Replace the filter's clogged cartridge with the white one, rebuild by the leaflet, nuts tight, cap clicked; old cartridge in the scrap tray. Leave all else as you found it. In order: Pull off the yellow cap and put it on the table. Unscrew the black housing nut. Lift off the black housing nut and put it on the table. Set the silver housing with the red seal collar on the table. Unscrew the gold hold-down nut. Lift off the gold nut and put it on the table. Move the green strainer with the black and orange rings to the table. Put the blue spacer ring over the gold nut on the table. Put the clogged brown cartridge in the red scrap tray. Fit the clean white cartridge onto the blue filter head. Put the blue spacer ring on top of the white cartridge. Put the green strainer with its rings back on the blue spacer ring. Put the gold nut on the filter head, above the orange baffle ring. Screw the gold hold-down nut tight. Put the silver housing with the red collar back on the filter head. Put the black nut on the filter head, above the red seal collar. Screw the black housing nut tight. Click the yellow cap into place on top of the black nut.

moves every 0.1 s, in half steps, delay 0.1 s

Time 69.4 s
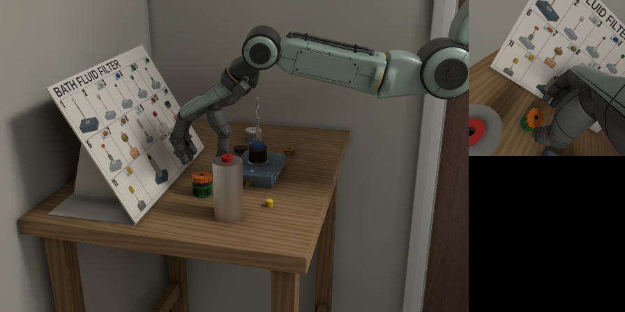C521 R481607524499600499405500531053t519520648i528592650m505592650r484592645e596561510

R525458523492500501500
R522484522492500501500
R519514519494500500500
R515540514496500499500
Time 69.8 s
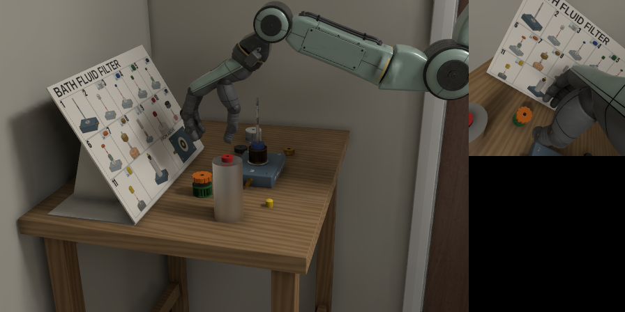C521 R486597529497600493405500531053t519520648i527592650m505592650r484592645e600563513

R510564509496500501500
R506578506
R506572504
R503558501
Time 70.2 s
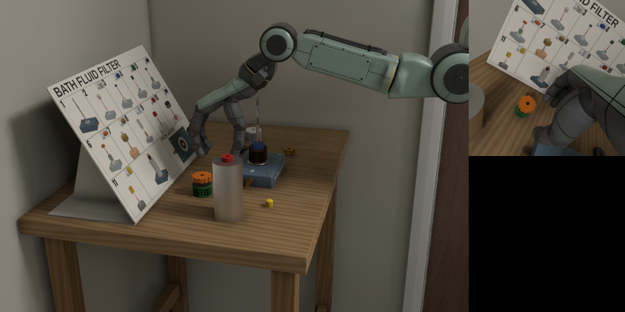C521 R488610531497599490405500531053t519520648i527592650m505592650r484592645e604565514

R500534500
hold
hold
hold
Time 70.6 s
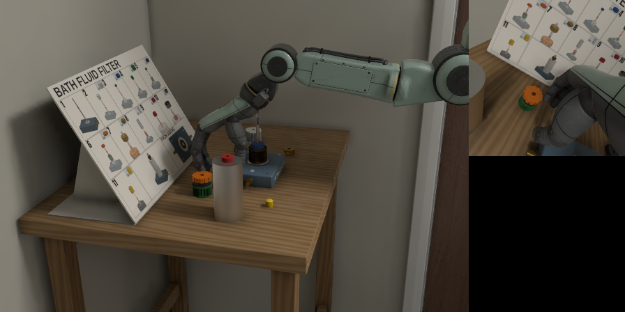C521 R489619531497599490405500531053t519520648i527592650m505592650r484592645e605565514

hold
Rt500498501i499503501m500497498
Rt500489502i497513502m501481488r500488496
Rt500477501i495524500m501469470r501468480
Rt500472498i494526497m502468452r502460456
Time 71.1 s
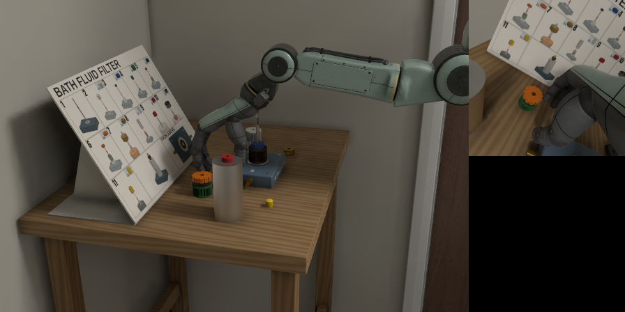C521 R489618531497599490405500531056t519516649i526598652m505585646r484589644e605565514

Rt500479497i495518496m503481459r502471445
Ri497509498r501489460
Rm500497492r501499481
Rm500500494r501500494
